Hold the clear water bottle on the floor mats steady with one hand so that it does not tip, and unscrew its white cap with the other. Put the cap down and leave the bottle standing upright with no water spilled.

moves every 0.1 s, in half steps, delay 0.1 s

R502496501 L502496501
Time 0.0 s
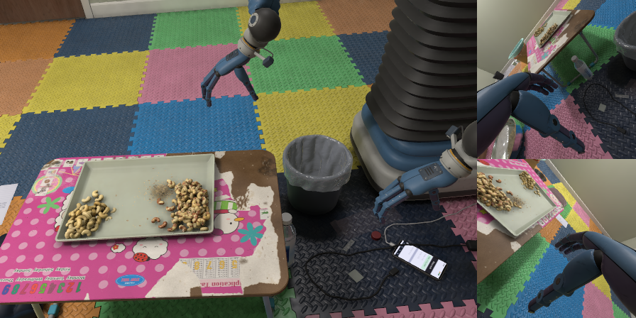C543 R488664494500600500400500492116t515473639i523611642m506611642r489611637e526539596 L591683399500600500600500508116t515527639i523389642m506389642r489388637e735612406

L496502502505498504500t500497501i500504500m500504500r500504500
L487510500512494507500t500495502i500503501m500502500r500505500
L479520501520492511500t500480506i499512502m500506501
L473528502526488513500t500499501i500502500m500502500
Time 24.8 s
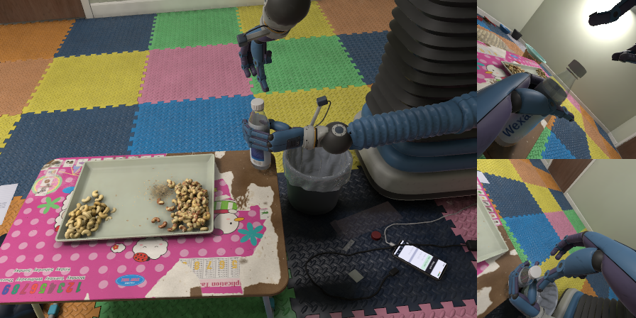C543 R506625457500600500459500591062t515503643i524579642m506580642r491532571e534550554 L501664466424498565565502576021t519479648i523437639m505449639r490442638e675653470

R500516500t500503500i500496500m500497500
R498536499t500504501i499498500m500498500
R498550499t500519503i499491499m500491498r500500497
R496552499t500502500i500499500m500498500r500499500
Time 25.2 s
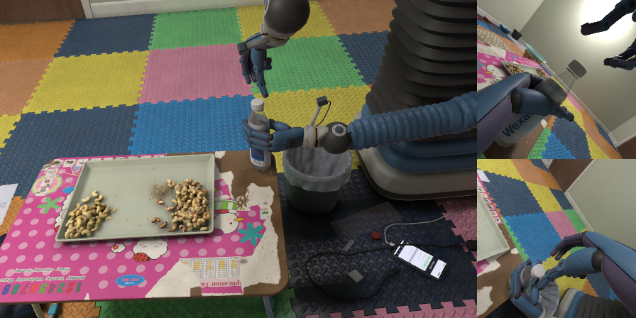C543 R506632457500600500459500591050t515510645i523575642m506575641r491532570e535554553 L501664466424498565565502576021t519479648i523437639m505449639r490442638e675653470

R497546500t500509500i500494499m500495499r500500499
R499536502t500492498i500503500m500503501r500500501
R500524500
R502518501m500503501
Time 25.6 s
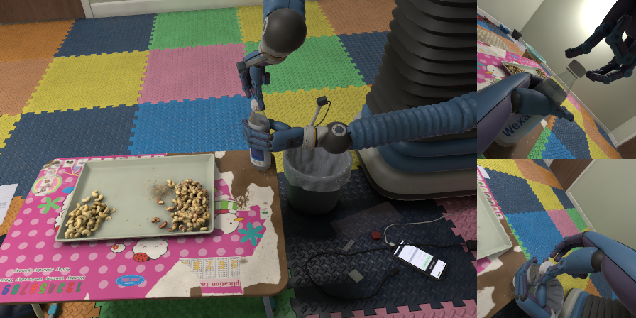C543 R505641457500600500459500591051t515509644i523575642m506575642r491532570e537558552 L501664466424498565565502576021t519479648i523437639m505449639r490442638e675653470

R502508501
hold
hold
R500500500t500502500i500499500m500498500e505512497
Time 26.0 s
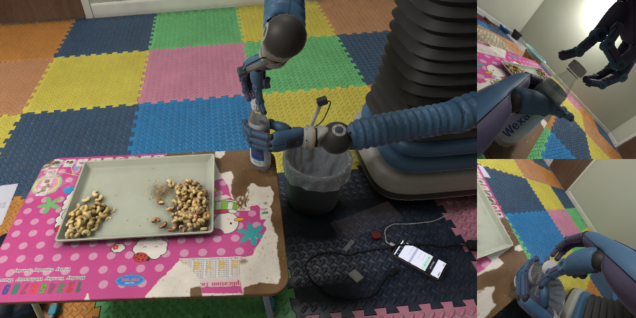C543 R505642457500600500459500591053t515508644i523576642m506576642r491532570e537558551 L501664466424498565565502576021t519479648i523437639m505449639r490442638e675653470

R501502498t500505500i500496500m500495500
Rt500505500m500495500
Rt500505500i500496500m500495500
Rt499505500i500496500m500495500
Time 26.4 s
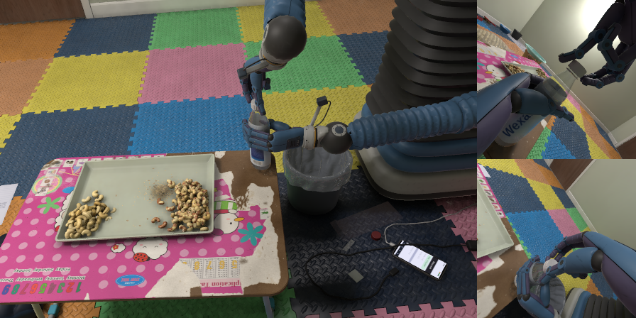C543 R506643456500600500459500591042t515514644i523571642m506570642r491532570e538560551 L501664466424498565565502576021t519479648i523437639m505449639r490442638e675653470

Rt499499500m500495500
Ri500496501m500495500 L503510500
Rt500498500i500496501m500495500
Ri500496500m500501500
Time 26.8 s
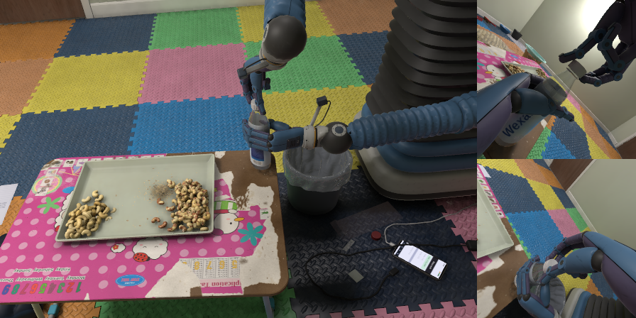C543 R505643456500600500459500591037t515513644i523566643m506565642r491532570e538560551 L501664466424498565565502576021t519479648i523437639m505449639r490442638e675653470

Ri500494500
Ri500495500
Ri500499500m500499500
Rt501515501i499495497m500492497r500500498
